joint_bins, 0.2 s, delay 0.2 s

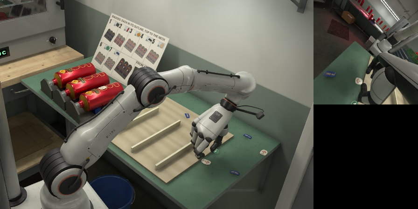R joints 6 44 64 -57 141 111, 600 -73 39, -2 11 -99, -99 -10 1, 22, tips 24 36 156, 24 97 157, 9 62 105, -14 57 94, -30 56 85. Torso joints 467. Base. Camera -243 -779 949, 53 65 -55, 80 -60 7

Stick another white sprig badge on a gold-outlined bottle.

128 128 129 128 127 129 42 128 128 128 128 128 128 128 128 128 128 128 128 128 128 128 128 128 128 128
